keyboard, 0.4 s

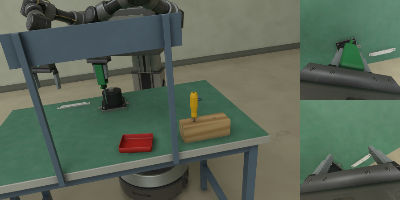R -522 374 1116, 0 100 0, -95 0 32, 110. L -279 375 1191, 0 100 0, -95 0 32, 42. Base. Camera 575, -4 41 91, 99 10 0

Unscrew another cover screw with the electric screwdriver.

L> d64 f6 w21 x12
